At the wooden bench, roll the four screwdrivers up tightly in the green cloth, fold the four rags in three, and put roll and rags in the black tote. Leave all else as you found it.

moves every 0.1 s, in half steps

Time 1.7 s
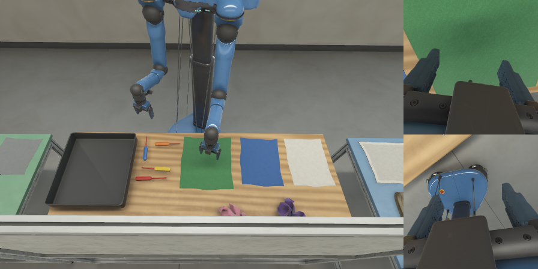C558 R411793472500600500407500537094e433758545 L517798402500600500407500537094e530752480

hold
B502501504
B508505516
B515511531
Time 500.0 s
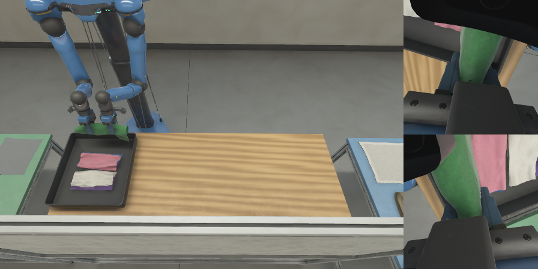C558 R342777428501596471496472404032e314760508 L374777428500595470504530595032e403760509

B499498500
B499496500
B499495500
B498493500
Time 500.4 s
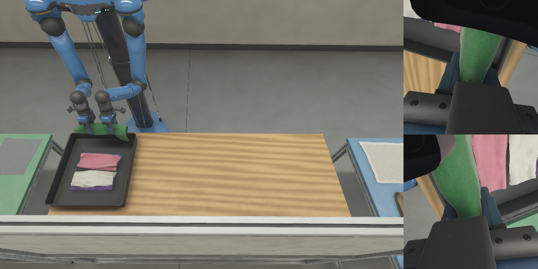C558 R341777428501596471497471404032e312760509 L372777428500595470504530595032e402760509

B498493500
B498492501
B498492501
B497491500
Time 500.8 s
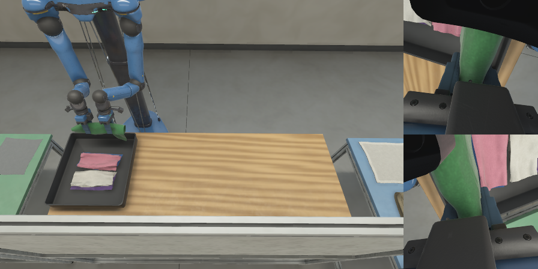C558 R337777429501596471497472404032e309760510 L369777429500595470503530595032e398760510

B497490500
B497490500
B497490500
B497490500
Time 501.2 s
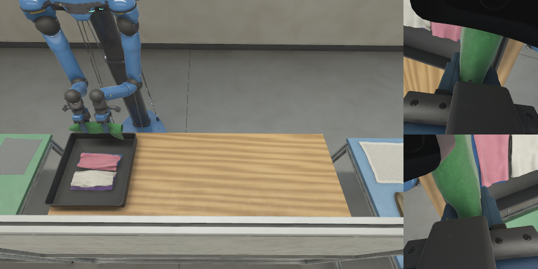C558 R333777430501596471497471404032e304760511 L364777431500595470504530595032e394760512

B497491500
B498492500
B498492500
B498492500
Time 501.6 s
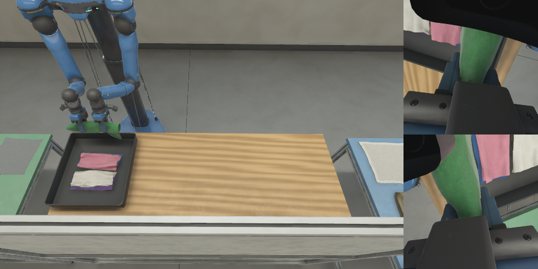C558 R329777431501596471497471404032e301760512 L361777432500595470504530595032e390760513

B498494500
B499495500
B499496500
hold
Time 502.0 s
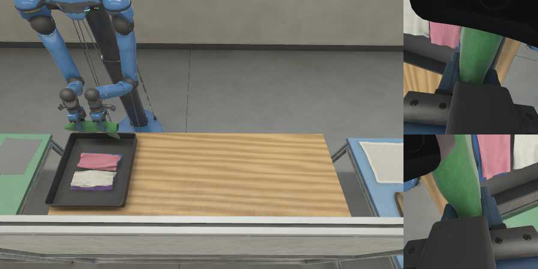C558 R327777432501596471497471404032e298760513 L358777432500595470504530595032e387760513

hold
B500500500
B500499500
hold
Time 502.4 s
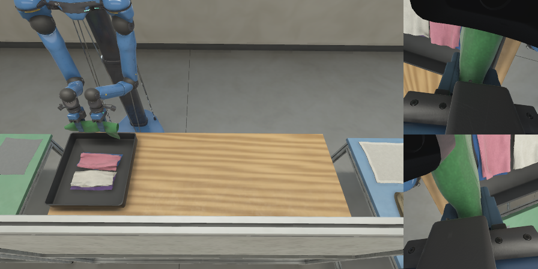C558 R327777432501596471497472404032e298760513 L358777432500595470504530595032e387760513

hold
hold
hold
hold
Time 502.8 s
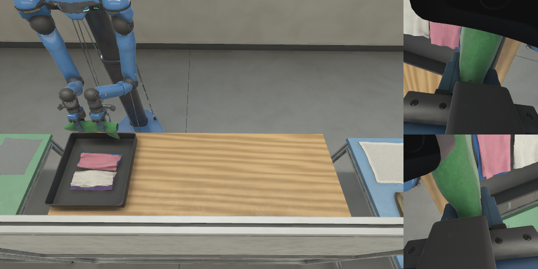C558 R326777432501596471497472404032e298760513 L358777432500595470504530595032e387760513

R502506500502500500500 L502506500
R504518502504500500500 L504518502504500500500
R506534502506500500500 L506534502506500500500
R508548500508500500500 L508548502508502500500
